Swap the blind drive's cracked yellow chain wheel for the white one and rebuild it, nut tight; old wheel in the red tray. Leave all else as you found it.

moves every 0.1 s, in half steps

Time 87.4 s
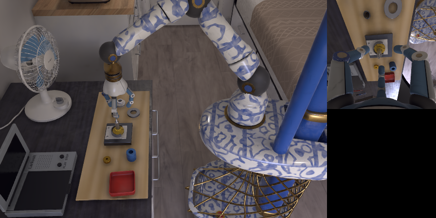C543 R452692455500600501584500446064t500460646i535520647m465520647e523597479

R487514466
R494508485
hold
hold
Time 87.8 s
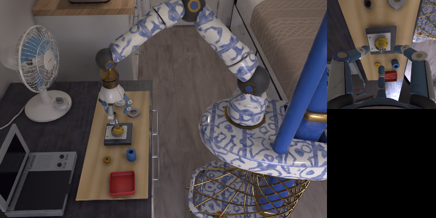C543 R451694450500600500584500446064t500460646i535520647m465520647e520599477

hold
hold
R500514500t500505500i495497500m505497500
R499530498t500511500i490494500m510494500
R499544498t500512500i489494500m511494500
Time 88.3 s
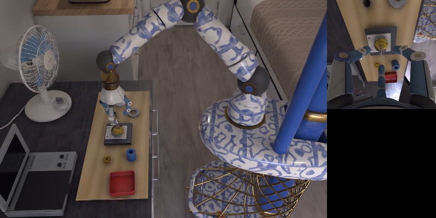C543 R451697450500600500584500446054t500466646i531518647m469518647e519600478

R500550500t500501500i498499499m502499499
R500556500t500504499i493496498m507496498
R500554500t500504500i496498500m504498500
R500546500t500503499i497498499m503498499
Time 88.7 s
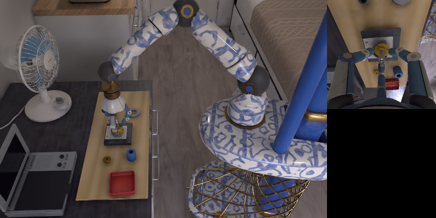C543 R451708450500600500584500446037t500473646i523513646m477513646e515604478

R500536500t500505499i494496498m506496498
R500522500t500499500i501500500m500500501
R500508500t500502500i497499500m503499500
Rt500504499i494497498m506497498
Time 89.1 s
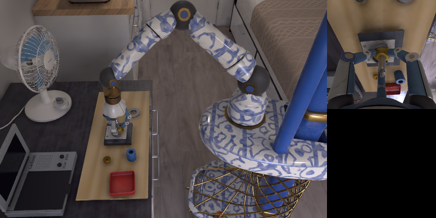C543 R451713450499600500584501446032t500476645i521512645m480512646e513606478

Rt500506499i491495497m509495496
Rt500506498
Rt500496503i505503503m496502502
Rt500494503i506505503m495504503
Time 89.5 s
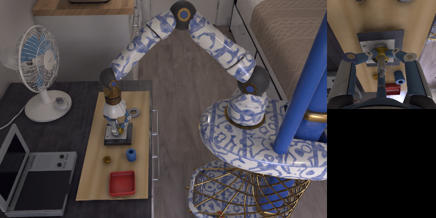C543 R451713450500600500584500446025t500480645i517509645m482510645e513607478

Ri507505503m494504503
Rt500499502i499500501m501500501
Rt500502501i495497499m503498500
Rt500503501i494496499m504498500
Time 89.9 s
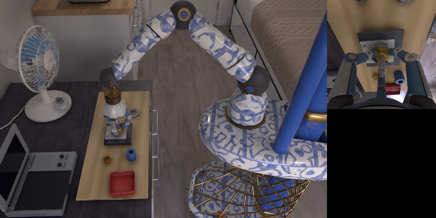C543 R451713450500600500584500446028t500480646i520512647m481511647e513607478

Rt500504501i495497500m505497500
Rt500501500i498499499m501499500
R500502500t500503498i494496497m505497497
Rt500507496i489494494m510494495
Rt500508496i488493494m512494494
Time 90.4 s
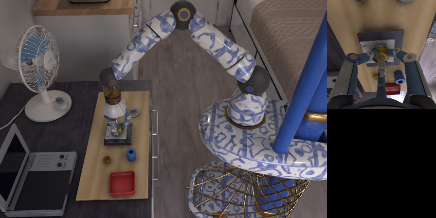C543 R451713450500600500584500446023t500482646i517510646m483510646e513607478

R500498500t500506497i493496497m509495496
R500486500t500504498i495497498m507496497
R500470500m507495497
R500456500
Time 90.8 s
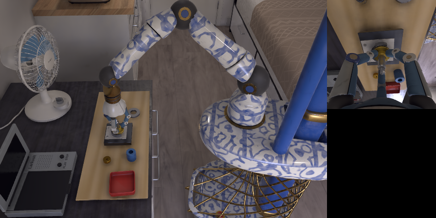C543 R451711450500600500584500446022t500482646i517509646m483510646e514605478

R501448502t500505498
R501444502
R500442500
R501444497t500506498i494497498m508494496
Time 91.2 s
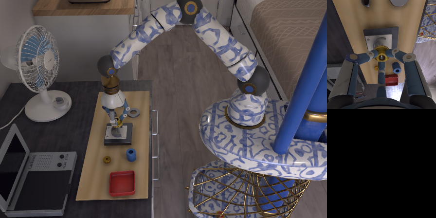C543 R451699450499600500584501446022t500482646i517510646m483510646e518600478

R502448489t500505498i495498498m507494496
R508456459
R513470427
R517482404499500498500m506495497
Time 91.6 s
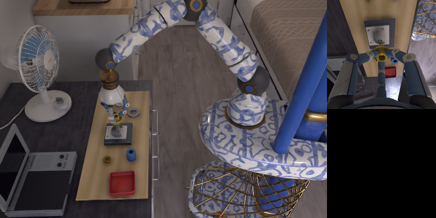C543 R452690442500600500584501446022t500482646i517510646m483509646e521597473

R519490397
R520496394
R519498392
R519502392
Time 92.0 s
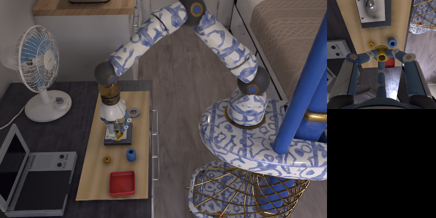C543 R456689420500600500584500446022t500482646i517510646m483509646e518596463

R520504394
R519510397498500501500
R518520401
R514542420
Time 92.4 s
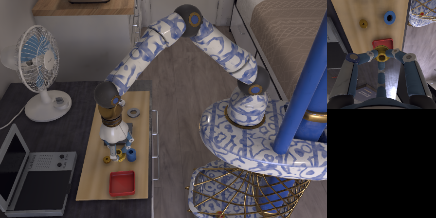C543 R460691399500600500584500446022t500482646i517510646m483509646e515600451

R510560441
R505568468m507494497
R502566489t500506497i493497497m508493496
R502544499t500507497i492496497m509493495
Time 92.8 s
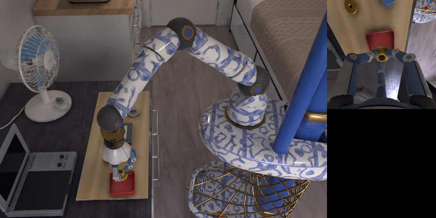C543 R461705391500600500584500446022t500482646i517510646m483509646e510606445

R501518502t500508497m510493495
R501504502t500505498i496498498m507495496
hold
hold
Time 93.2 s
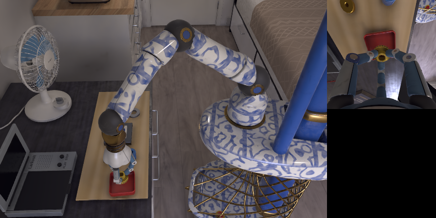C543 R461707391500600500584500446022t500482646i517510646m483509646e509607445

R500500500
hold
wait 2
R496508501
R494520502
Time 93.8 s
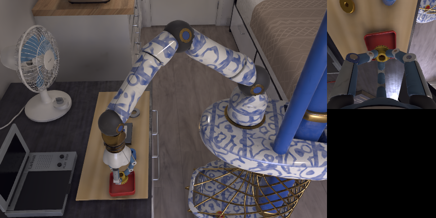C543 R461709391500600500584500446022t500482646i517510646m483509646e509608445

R496534501i497497499
R498542501
R500540500
R500530500
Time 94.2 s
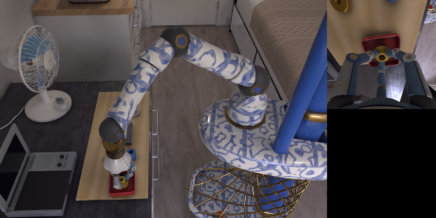C543 R460717391500600500584500446022t500482646i517509646m483509646e506612444

R502516499
R500506500
hold
hold
hold
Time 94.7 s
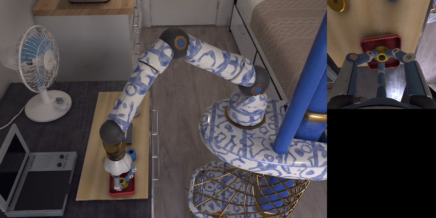C543 R460718391500600500584500446022t500482646i517509646m483509646e506613444

Rt500503498i498499499m503497498
Rt500499500i499500500m501500500
Ri501500500m499500500
Rt500499500i502501500m499501500
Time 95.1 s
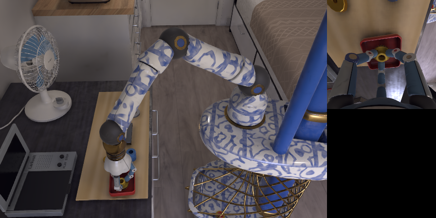C543 R460718391500600500584500446025t500481646i518510646m481510646e506613444

Rt500498500i503501500m498501500
Rt500497500i503502500m498501500
Rt500493500i507504500m495503500
Ri507505500
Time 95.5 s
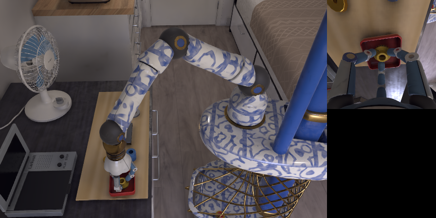C543 R460718391500600500584500446034t500475646i523512646m478512646e506613444

hold
Rt500498500i501501500
R500498500
hold
R500488500
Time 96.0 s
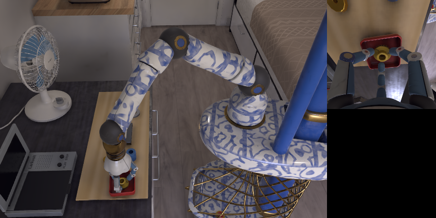C543 R460718391500600500584500446040t500472646i525514646m476513646e506613444

R501472502
R500450506
R499428515e518468525
R496420536
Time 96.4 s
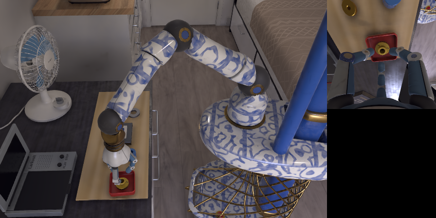C543 R460706393499600500584500446040t500472646i525514646m476513646e508608446

R492428563
R489444583
R489458594
R487470601
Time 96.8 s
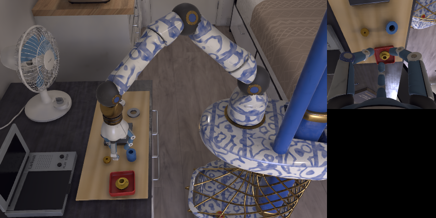C543 R458695411500600500584500446040t500472646i525514646m476513646e514600457

R485478606
R484484609
R484490611
R487492612
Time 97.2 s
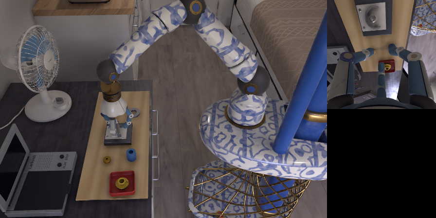C543 R455692433500600499584500446040t500472646i525514646m476513646e519597469

R486496615
R486500615
R484502615
R486502615
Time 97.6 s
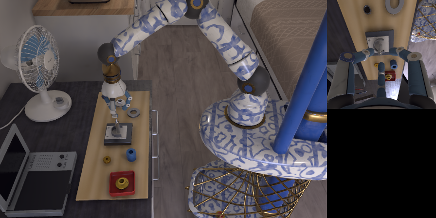C543 R452692457500600499584499446040t500472646i525514646m476513646e523597479

R485502613
R486506610
R485508608
R485512608
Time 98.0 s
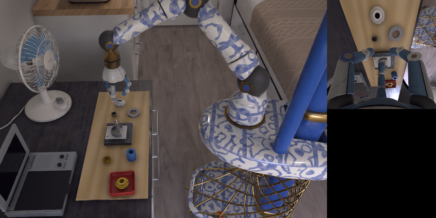C543 R449693480500600499584499446040t500472646i525514646m476513646e524601489

R487516606
R488530592503500501500
R492550574
R494564547
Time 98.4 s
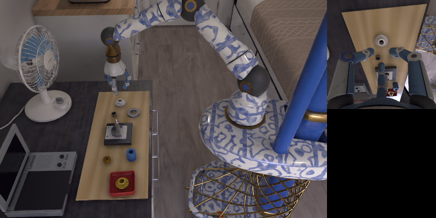C543 R447701498500600499584499446040t500472646i525514646m476513646e523608496

R495566521
R500550504
R499526498
hold
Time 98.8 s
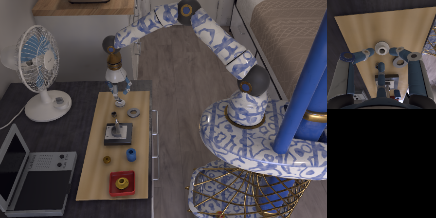C543 R446710499500600500584500446040t500472646i525514646m476513646e520613498

hold
hold
hold
R501516497
R502534495
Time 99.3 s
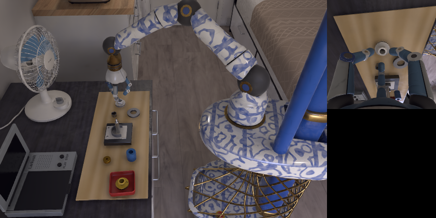C543 R446712499500600500584500446040t500472646i525514646m476513646e520613498

R502544495
R501540497
R502526499
hold
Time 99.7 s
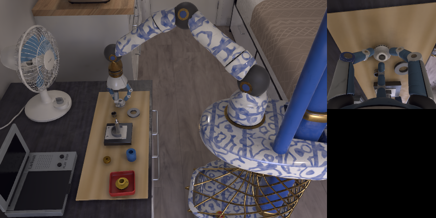C543 R447719498500600500584500446040t500472646i525514646m476513646e518617499

R500502500
hold
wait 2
Rt500504500i497498500m504498500
hold
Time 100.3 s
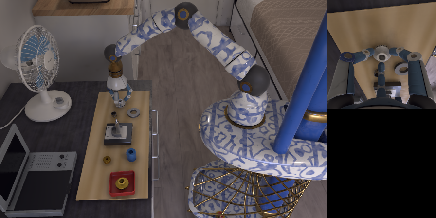C543 R446719498500600500584500446039t500473646i524514646m477513646e518617499

Rt500504500
Rt500504500i497498500m504498500
Rt500504501i497498501
Rt500504500i501501500m500501500
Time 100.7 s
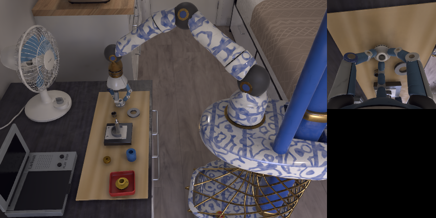C543 R447719498500600500584500446030t500479646i522512647m480511647e518617499

Rt500505500i501501500m499501500
Rt500505500
Rt500505500
Rt500501499i497499499m502498499
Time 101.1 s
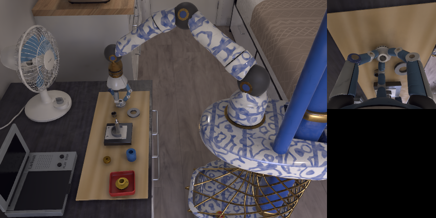C543 R446719498500600500584500446028t500484647i522513646m480512646e518617499

Rt500503498i493496498m507496498
Rt500503497i493496497m507495497
R500492500t500504498i493496497m507496497
R500478500t500505498i494497498m507496497
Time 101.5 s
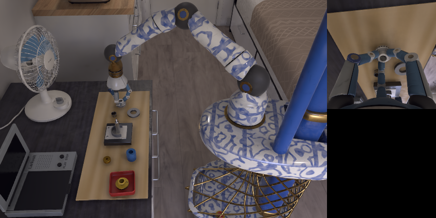C543 R446719498500600500584500446023t500485645i519511645m482510646e518617499

R502460499t500506498i493496498m508496497
R501442497t500507497i492496497m509495496e517476500
R501426491
R502418482m509494496
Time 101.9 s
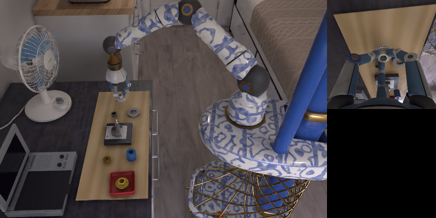C543 R447708498500600500584500446022t500486645i519511646m482510646e521611498

R504418464
R505424445
R505440428
R507458412
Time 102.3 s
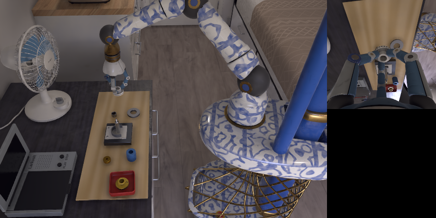C543 R448692487500600500584501446022t500486645i519511646m482510646e524603492

R507476401
R508488397
R510498396
R510502398
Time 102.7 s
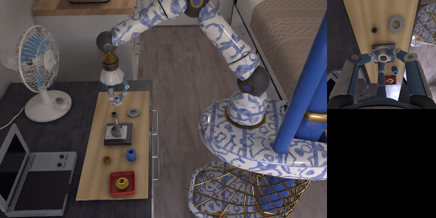C543 R449689466500600501584501446022t500486645i519511646m482510646e524598483

R508508409
R506514427
R503516452
R502510478
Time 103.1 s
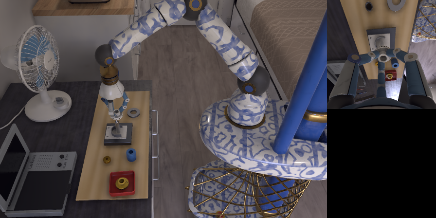C543 R451692451500600501584500446022t500486645i519511646m482510646e521598477

R500506496
hold
hold
Ri492495497m509494496
hold
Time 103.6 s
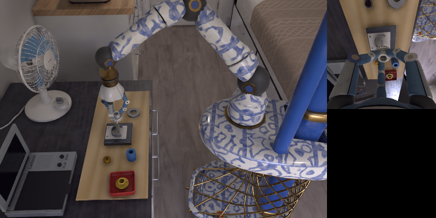C543 R451693450500600500584500446021t500486645i519510646m482510646e521598477

hold
R496512501
R494522502
R496530500
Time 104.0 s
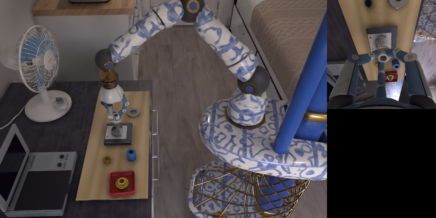C543 R450696450500600500584500446021t500486645i519510646m482509646e519599477

R498530501
R500532500
R500536500
R500540500
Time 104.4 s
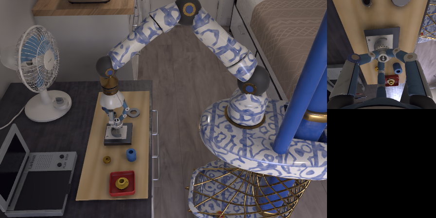C543 R450703450500600500584500446021t500486645i519510646m482509646e517602477

R500542500
R500542500498500501500
R500538500
R500530500t500506498m509493495
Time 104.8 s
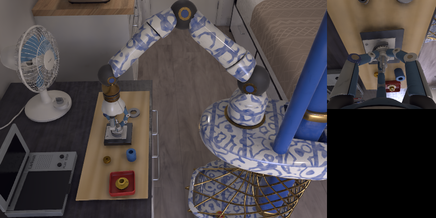C543 R450711450500600499584500446021t500486645i519510646m482509646e514606478

R500522500
R500512500
R500506500
hold
